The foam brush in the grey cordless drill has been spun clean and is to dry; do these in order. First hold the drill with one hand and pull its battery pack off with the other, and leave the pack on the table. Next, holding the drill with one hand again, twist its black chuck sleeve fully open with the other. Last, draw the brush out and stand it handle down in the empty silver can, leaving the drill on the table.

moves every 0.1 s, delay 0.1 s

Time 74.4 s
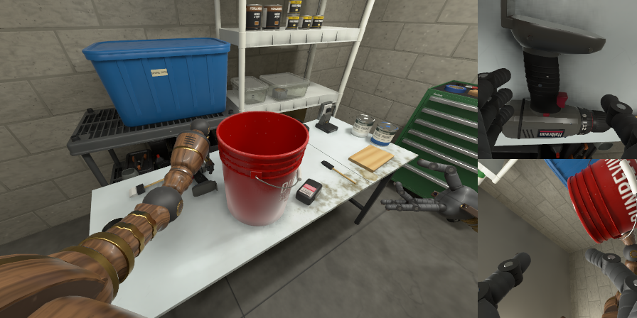C538 R619584345424469558449583478060t500461645i523602629m500539646r477602630e624613236 L453642416482598501419486443099t500559645i523442647m500442647r477442647e451596331 E515538

hold
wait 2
Lt500503500i500493499m500498500r500492499
Lt500508501i500482497m500492501r500482497
Lt500512501i500470492m500487500r500470491
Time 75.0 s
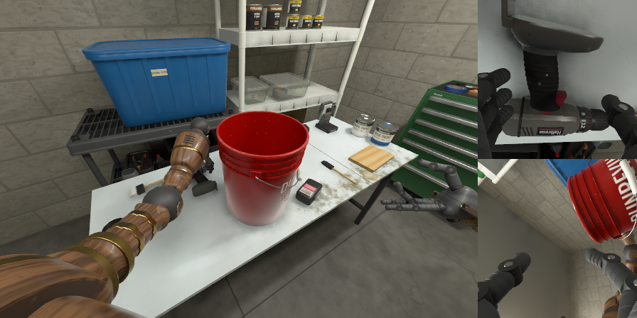C538 R619584345424469558449583478060t500461645i523602629m500539646r477602630e624613236 L453642416482598501419485443100t500560645i523441647m500442647r477441647e451596331 E515538

Lt500511501i500465485m500487500r500465485
Lt500510499i500473485r500472485
Lt500506499i500484489
hold
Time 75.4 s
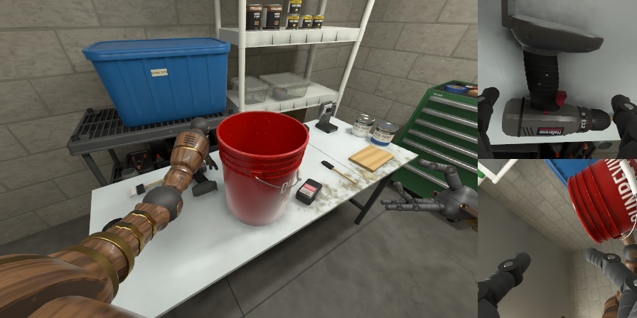C538 R619584345424469558449583478060t500461645i523602629m500539646r477602630e624613235 L453642416482598501419485443126t500572646i523405635m500427647r477404634e451596331 E515538

hold
L496497500500497499500t500496500m500504500
L490494499501494498500t500488500m500512500
L483490498501490497500
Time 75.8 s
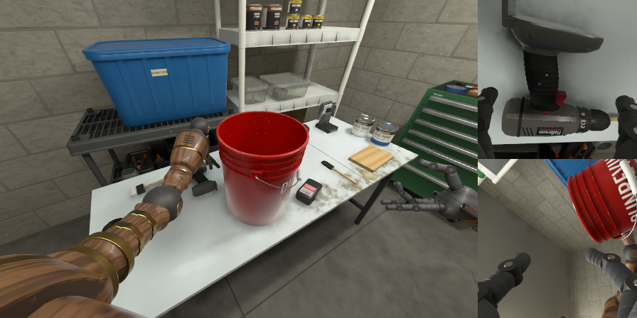C538 R619584345424469558449583478060t500461645i523602629m500539646r477602630e624613235 L452641416482598500420486442126t500575645i523398629m500427647r477398629e451596331 E515538

R499499500 L477488497501486495500t500490499m500510499
L474488497502484494500t500492499m500510499
L472491497502483494500t500493500m500511500
L472493497501482494500t500494500m500512500
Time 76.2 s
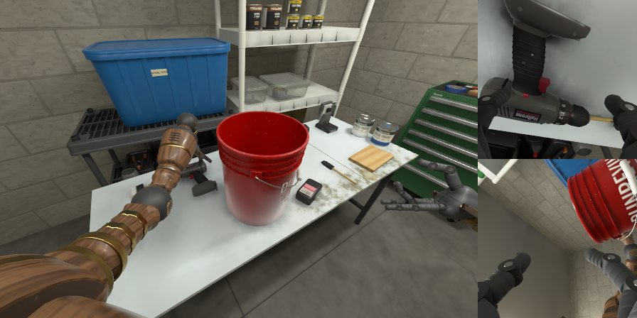C538 R619584345424469558449583478060t500461645i523602629m500539646r477602630e624613236 L444637415489599500432492427103t500562645i523398629m500441647r477398629e443596331 E515538

L472495497501482493500t500494500m500512500
L472498497502482493500t500493500m500512500
L472500496502483494500t500492500m500512500
L472502496501483494500t500491500m500512500
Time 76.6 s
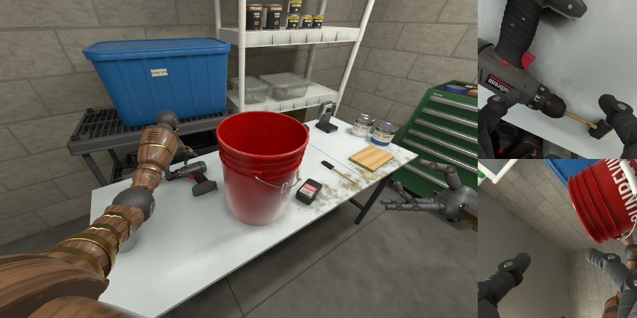C538 R619584345424469558449583478060t500461645i523602629m500539646r477602630e624613236 L431635414499600501454500411082t500555645i523398629m500456647r477398629e431596330 E515538

L473503497501483494500t500491500m500512500
L473505497502482494500t500491500m500512500
L473507497502482494500t500491500m500505500
L472509497501483494500t500491500m500505500
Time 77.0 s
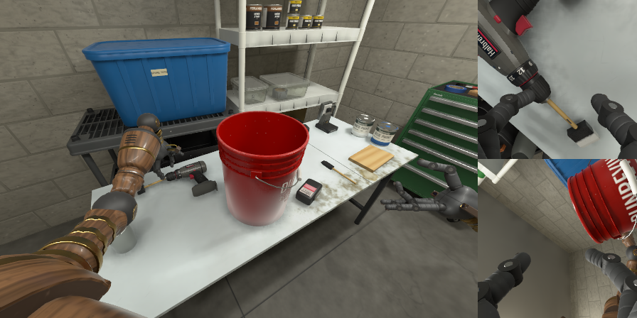C538 R618584345424469558449583478060t500461645i523602629m500539646r477602630e624613236 L420636413508600504480505402059t500546645i523398629m500469647r477398629e420597327 E515538

L472509497501483494500t500489500
L472511496502482494500t500489500
L473512496502482494500
L473512497502483494500t500490498i500502502m500516496r500502502
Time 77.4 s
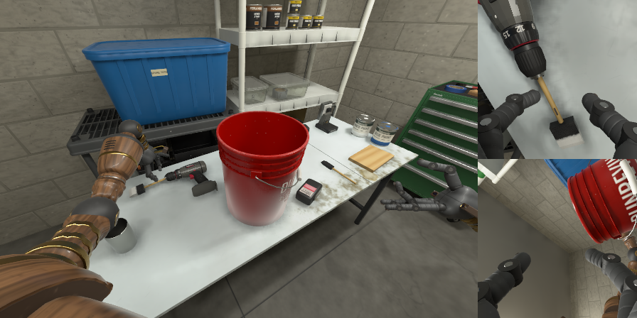C538 R619584345424469558449583478060t500461645i523602629m500539646r477602630e624613236 L407641411515598509507508401044t500535645i523398629m500474647r477398629e410598322 E515538

L473512497502483494500t500496500i500499500m500501500r500499500
L474512496501483494500t500492498i500501501m500509497r500501501
L476510497501485495500t500498500i500499499m500493501r500499499
L481508498501489496500t500499500m500494501
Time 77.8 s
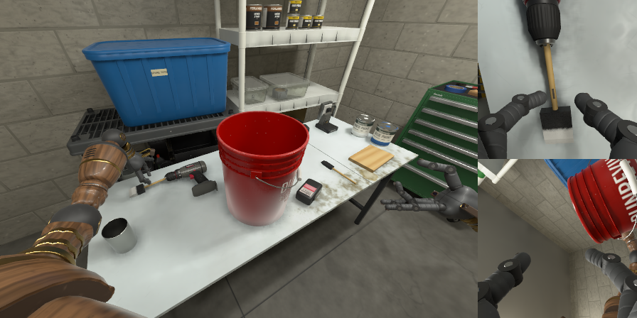C538 R619584345424469558449583478060t500461645i523602629m500539646r477602630e624613236 L396646410521597515534508406030t500528645i523398629m500480645r477398630e402598318 E515538

L488505498501493497500i500496497
L494502499501496499500
L499501499i500498498
hold
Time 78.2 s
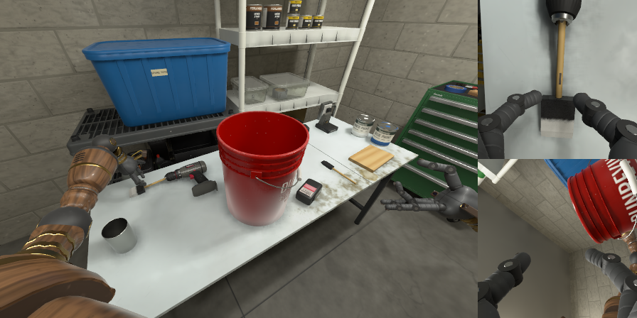C538 R619584345424469558449583478060t500461645i523602629m500539646r477602630e624613236 L390649410523595519546507411034t500527645i523398630m500475646r477399631e398597315 E515538

hold
L502503501499499500500t500497500m500504500r500498498
L504508501499498501500t500496499i500501501m500507498r500499499
L506512501499498502500t500483495i500505504m500525491r500501501
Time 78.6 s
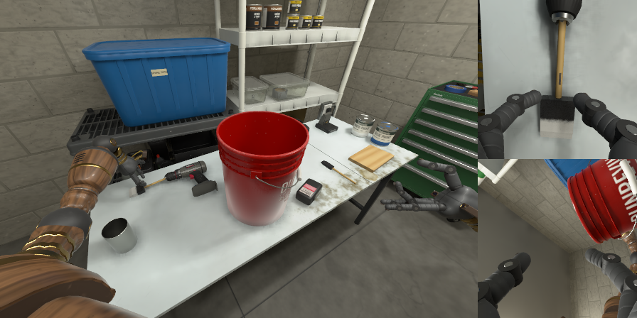C538 R619583345424469558449583478060t500461645i523602629m500539646r477602630e624613236 L390649410523595519546507412034t500526645i523397629m500475646r477399631e399598316 E515538

L506515502498498502500t500496500i500501500m500506499r500498498
L505514502t500485495i500503503m500520492r500500499
L504513502t500505503i500497497m500488505r500497497
L501511502t500506502r500496496
